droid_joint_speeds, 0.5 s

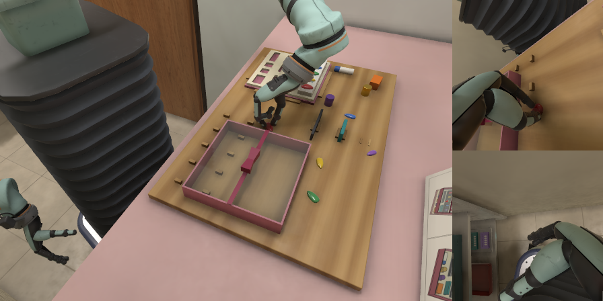R joints -27 13 -19 64 -143 1 -78, 135 -236 551, 67 57 -47, -5 -60 -80, 81, tips 13 -10 103, 18 89 104, 3 90 105. L joints 36 51 -47 85 124 -90 -80, 404 227 829, 15 -8 -98, 61 80 3, 1, tips 12 -29 104, 13 -49 105, 5 -37 62. Torso joints 314. Base. Camera 661 -176 1255, -47 48 -74, 74 68 -2

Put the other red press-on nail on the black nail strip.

[0.00, 0.00, 0.00, 0.00, 0.00, 0.00, 0.00, 0.00, 0.000, 0.000, 0.000, 0.000, 0.000, 0.000, 0.000, 0.000, 0.000, -0.18, 0.14, 0.11, 0.17, -0.11, 0.26, 0.12, 1.00, 0.001, -0.010, -0.002, 0.001, 0.010, -0.005, 0.000, 0.000, -0.007, 0.000, 0.000, 0.000, 0.000]
